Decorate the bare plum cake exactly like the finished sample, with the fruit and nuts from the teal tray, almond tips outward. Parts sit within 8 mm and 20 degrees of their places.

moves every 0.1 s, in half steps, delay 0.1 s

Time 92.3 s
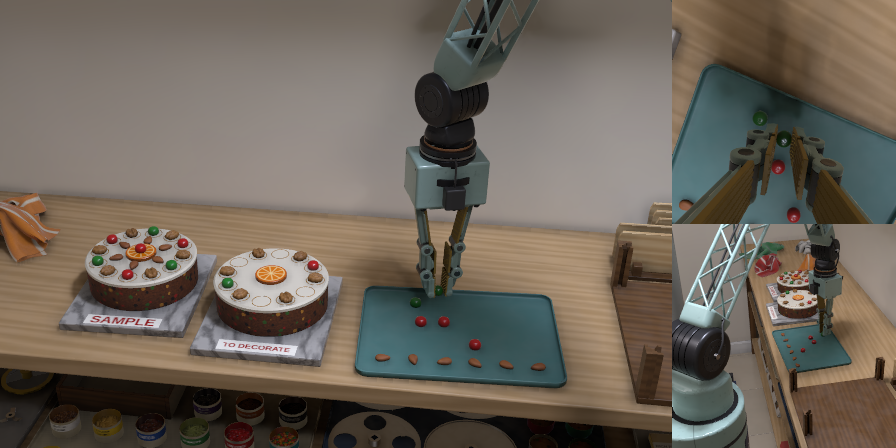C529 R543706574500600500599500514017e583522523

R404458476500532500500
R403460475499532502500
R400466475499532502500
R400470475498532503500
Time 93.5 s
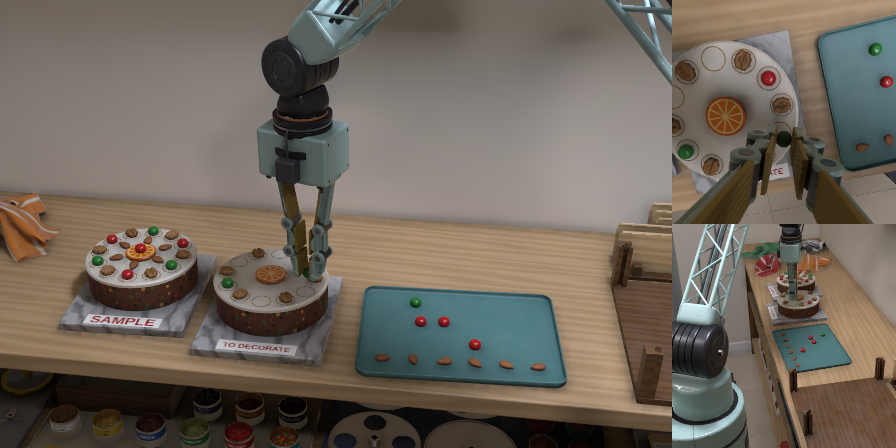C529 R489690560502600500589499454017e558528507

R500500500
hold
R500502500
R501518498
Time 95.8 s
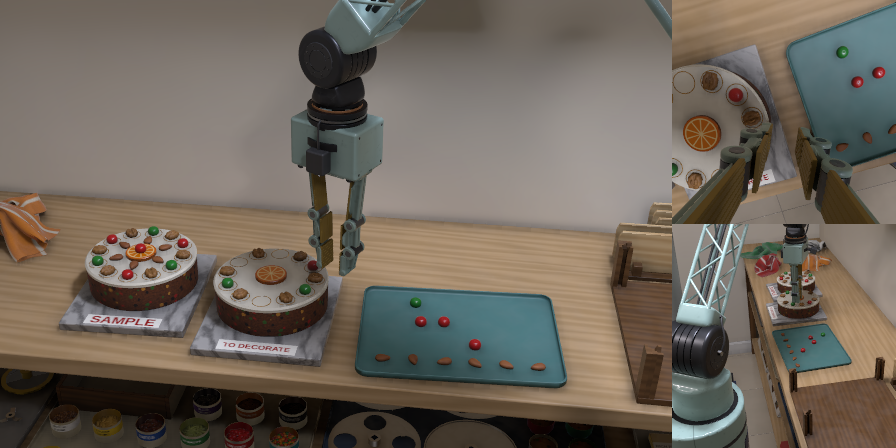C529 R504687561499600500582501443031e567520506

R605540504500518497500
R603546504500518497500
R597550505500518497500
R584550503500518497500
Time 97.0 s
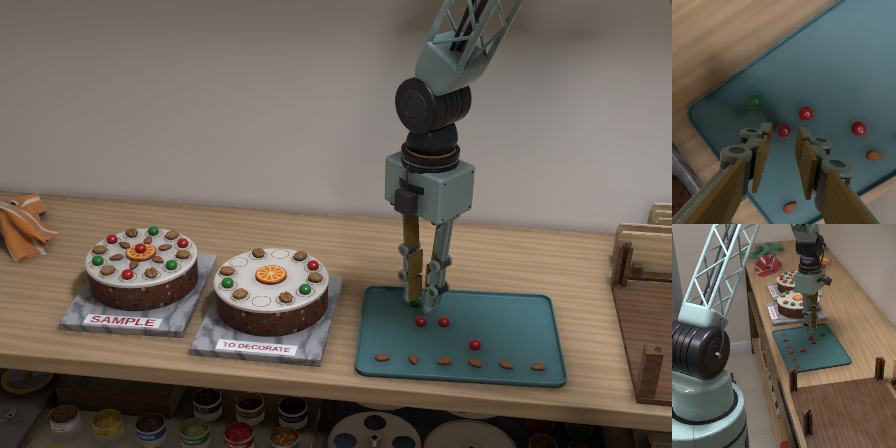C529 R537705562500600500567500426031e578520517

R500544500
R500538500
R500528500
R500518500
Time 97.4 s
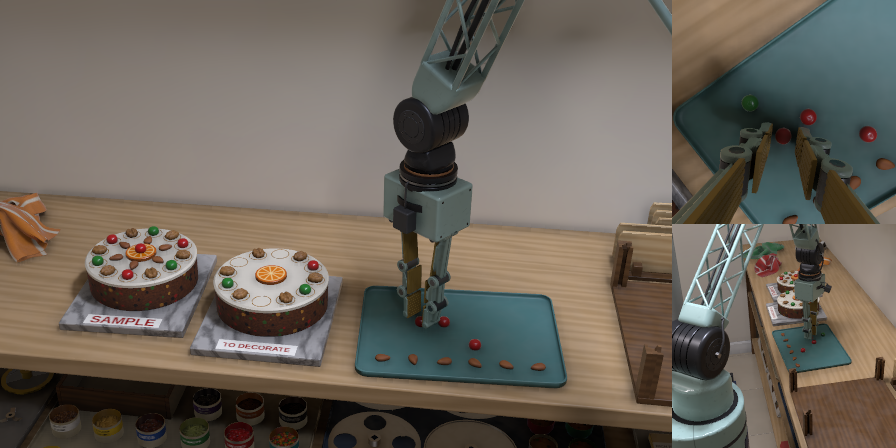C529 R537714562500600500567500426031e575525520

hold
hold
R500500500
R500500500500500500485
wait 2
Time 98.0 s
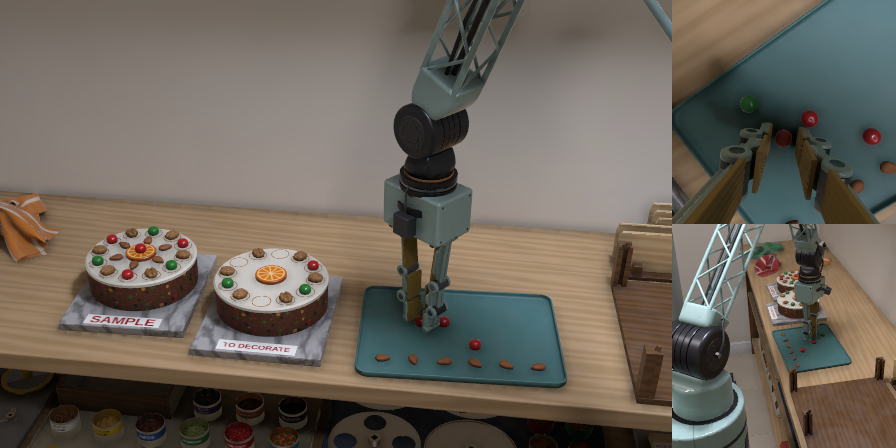C529 R537715562500600500567500426031e574526521

hold
hold
hold
R500500500500500500497
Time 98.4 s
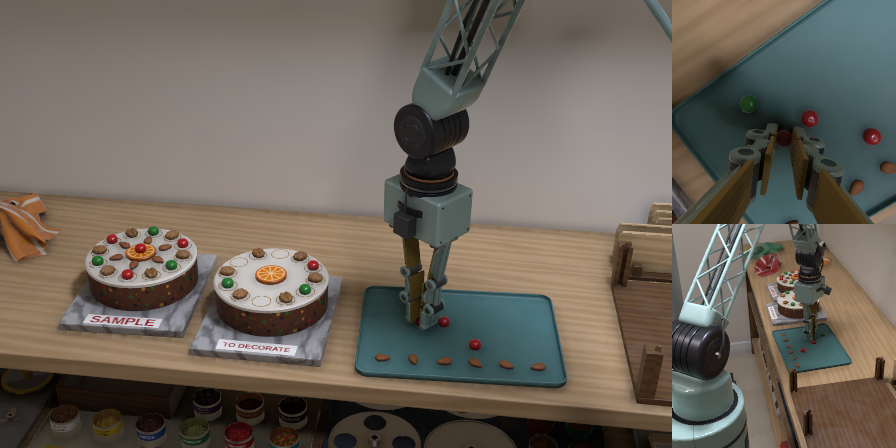C529 R537715562500600500567500426018e574526521

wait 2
R500482500
R497460500
R477436505
R449428513
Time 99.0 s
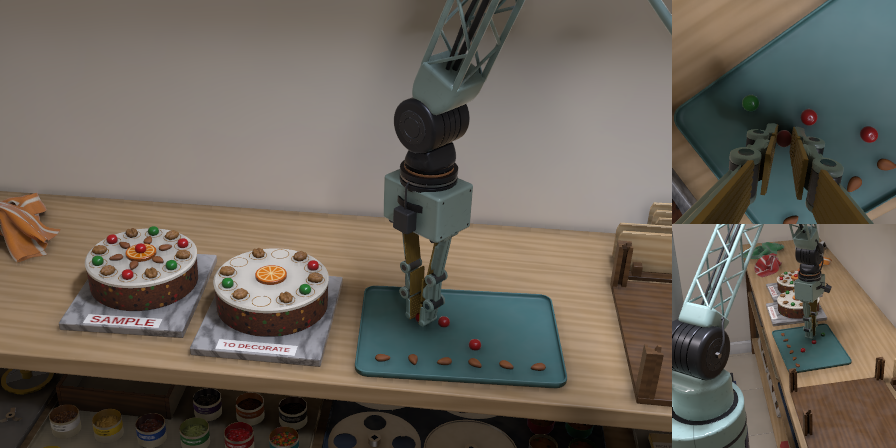C529 R537711562500600500567500426017e576523519

R421434522
R404446528
R392460531
R388468530
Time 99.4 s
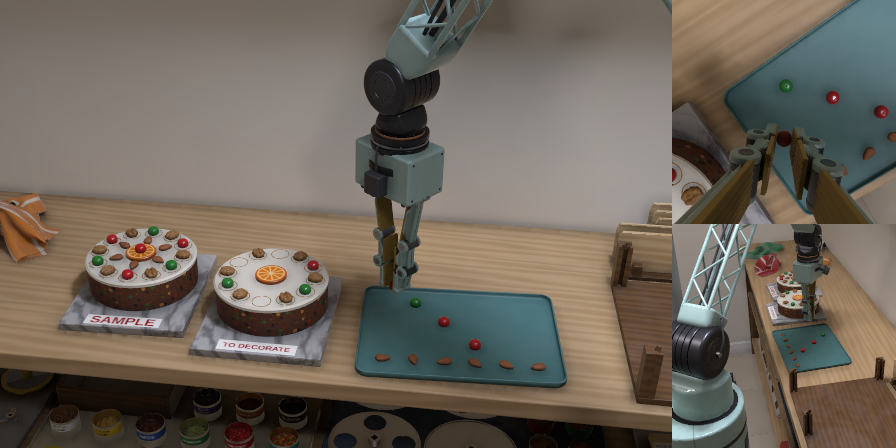C529 R523698566500600500567500426017e574520514

R386472532
R385476534500502503500
R385480534
R384486533
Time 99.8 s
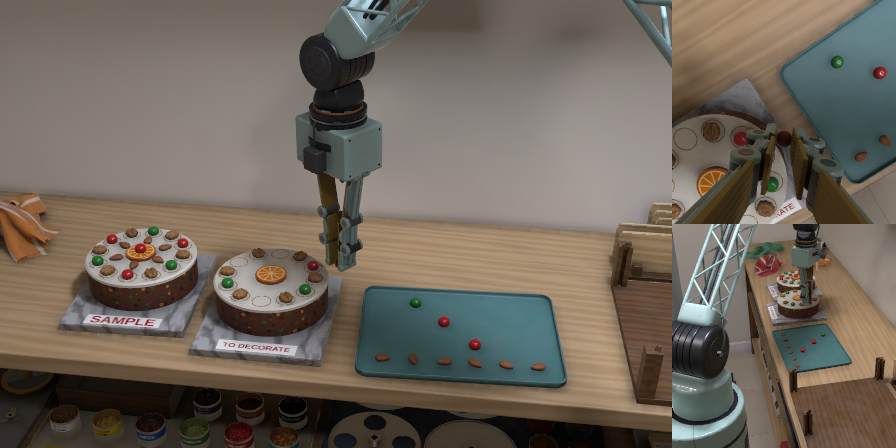C529 R500691572502600500567499426017e564528514

R384490533
R382492531
R386500532
R396506529
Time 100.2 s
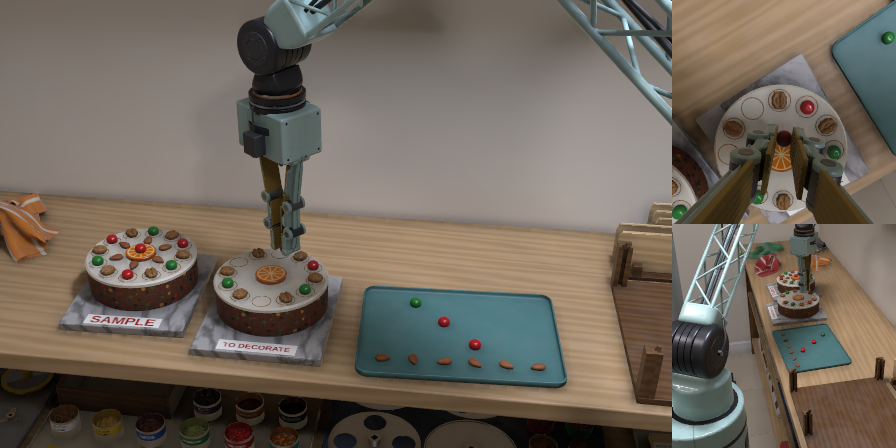C529 R476688579502600499567498426017e552541516

R421514522
R446518513
R474516509
hold
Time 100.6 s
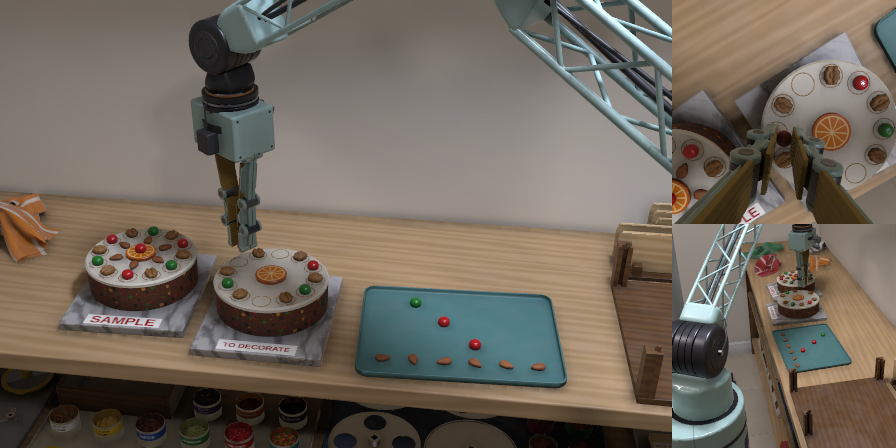C529 R460690583502600499567498426017e543554519

hold
hold
R499518502
R499536502
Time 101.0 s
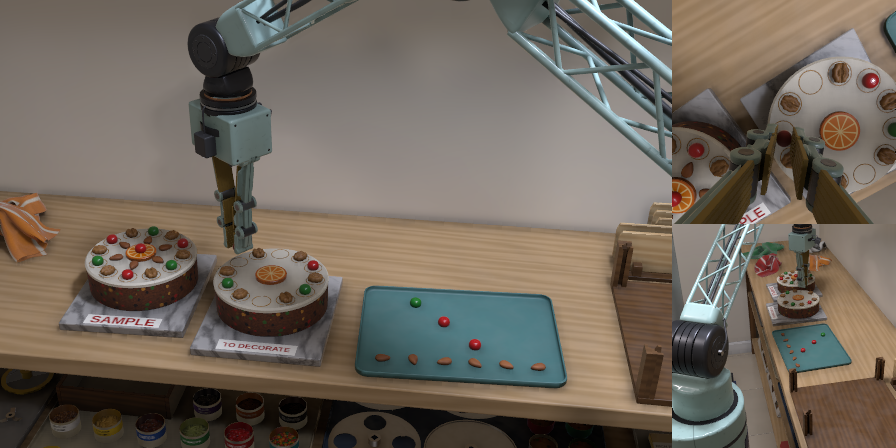C529 R458691584500600500567500426017e543555519

R500540500
R500524500500500500507
R500508500
hold
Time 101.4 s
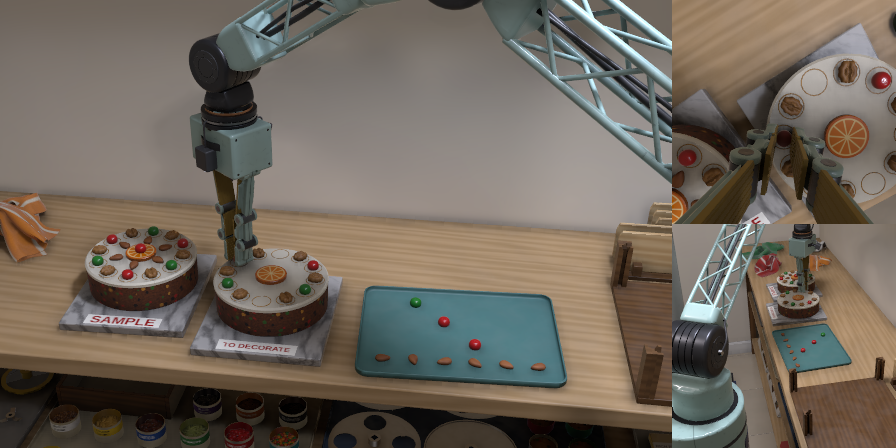C529 R458697584500600500567500426017e541558520

hold
hold
hold
R501482498
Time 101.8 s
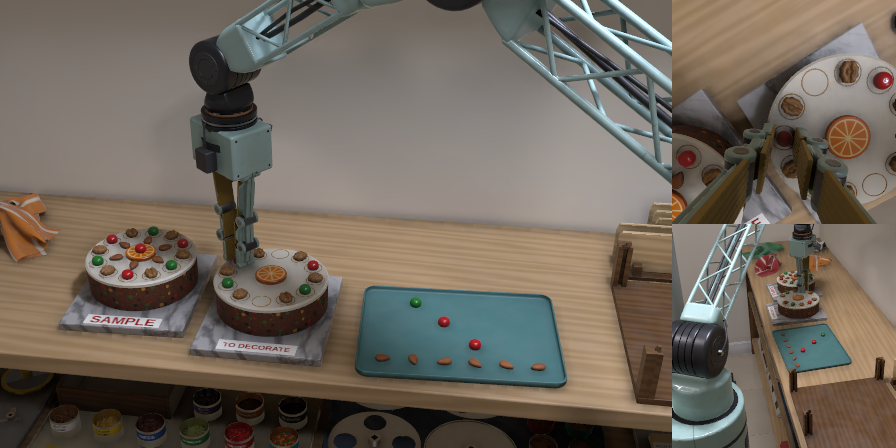C529 R458698584500600500567500426024e541558520

R504460498500500500506
R520440497
R542438496
R578460494
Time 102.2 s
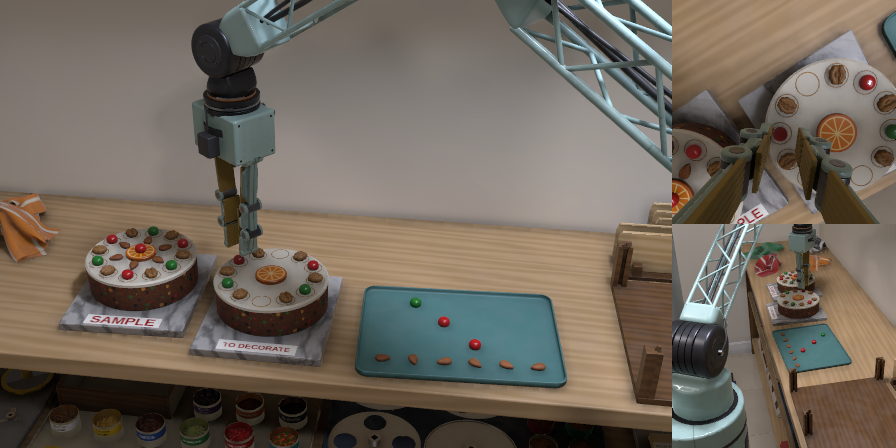C529 R461689583500600500567500426030e544553519

R603486493
R615508491
R616514489498500499500
R614520488
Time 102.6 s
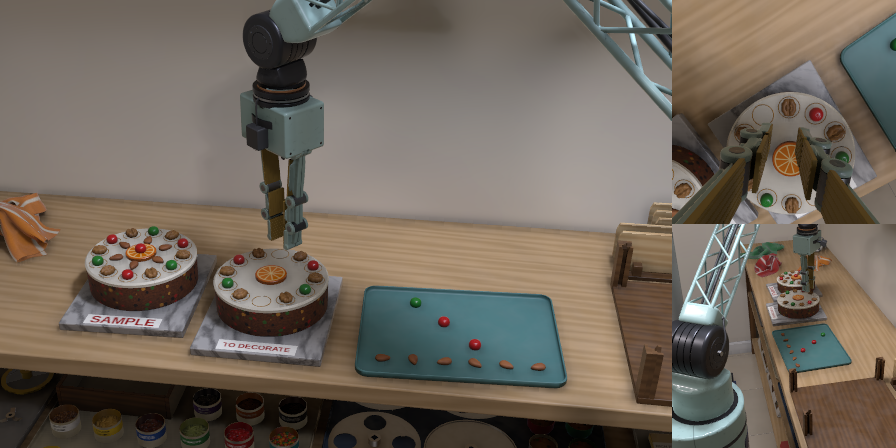C529 R482687582499600501567501426030e556538517

R616524489
R615528491
R613528490
R610534490498498496500
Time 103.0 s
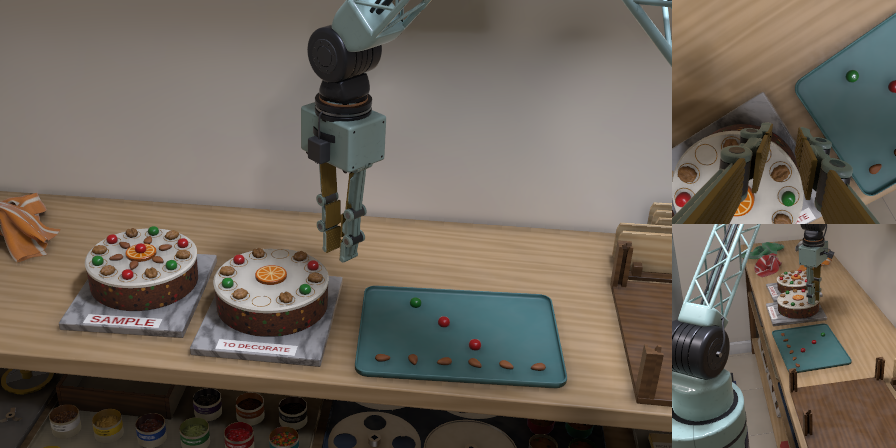C529 R505692579498600501567502426030e568528518

R610536490
R605540491
R595540491
R571536494
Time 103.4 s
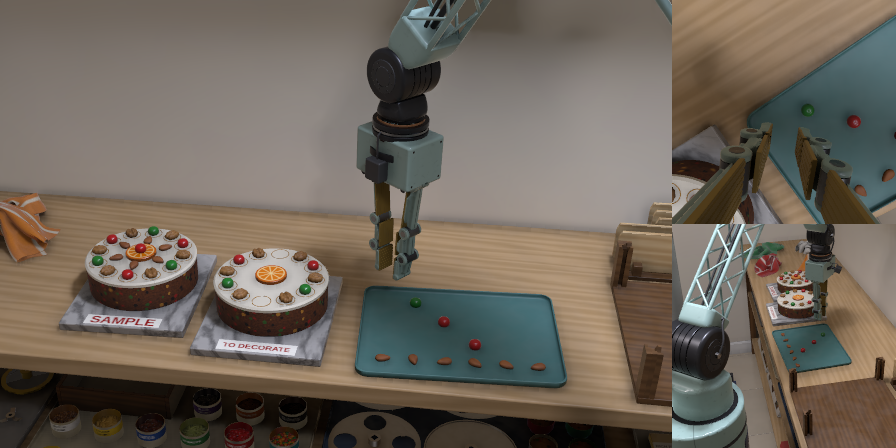C529 R528700577498600500567502426031e577523520

R544532497
R518518498
R506506499
hold
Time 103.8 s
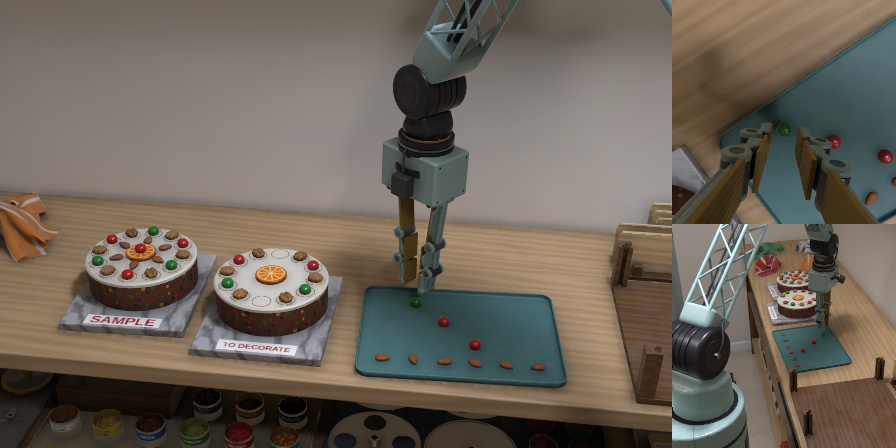C529 R536705576499600500567501426030e580524524

hold
R499518502
R498536499
R498546499
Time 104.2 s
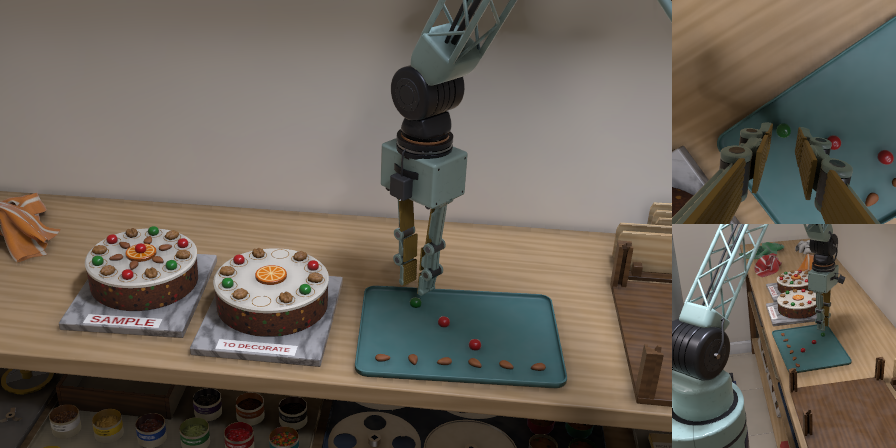C529 R536707576500600500567500426030e579525524

R501538498
R500526500
R500518500
R500510500
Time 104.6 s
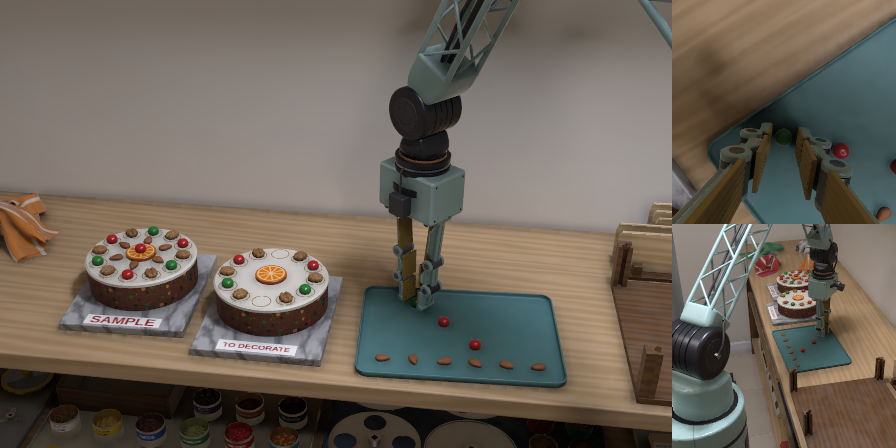C529 R536714576500600500567500426030e576530528

hold
hold
R500498500500500500485
R500500500
hold
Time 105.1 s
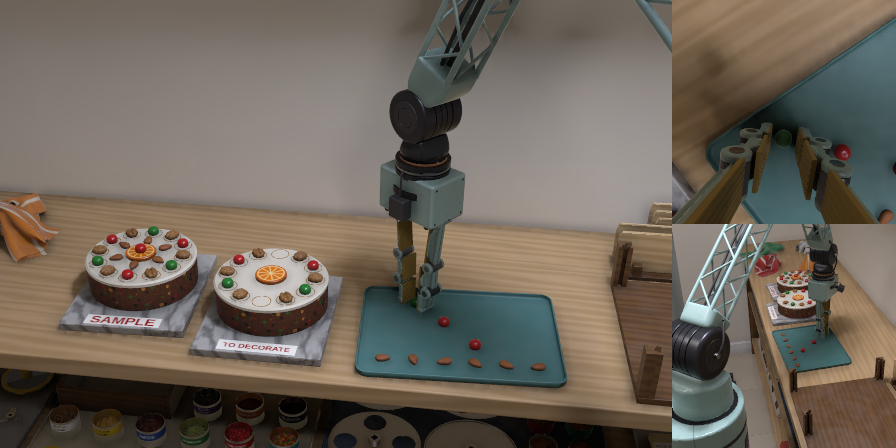C529 R536715576500600500567500426030e576530528

hold
hold
hold
R500500500500500500496
hold
